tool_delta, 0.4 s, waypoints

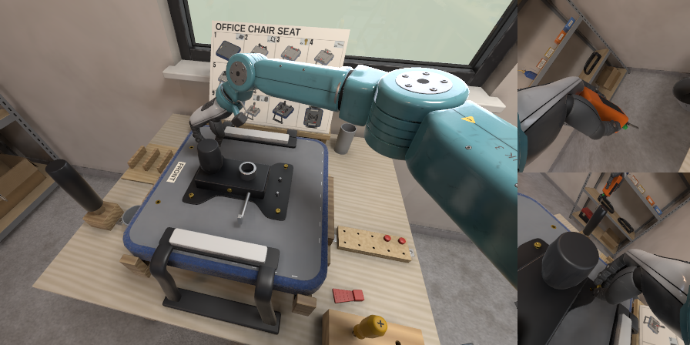R -123 389 438, 0 100 0, -98 0 22, 4, tips 15 36 124, 24 55 126, 6 55 125. L -664 344 340, -5 100 -3, 83 2 -56, 35, tips 21 -20 124, 22 -71 126, 7 -69 125. Base. Camera 644, 0 75 67, 100 0 0

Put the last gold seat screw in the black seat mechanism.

R501500505500500500496t501503499i499498499m500500500 L500500499500500500485t501458484i498525492m498520491 B500500500
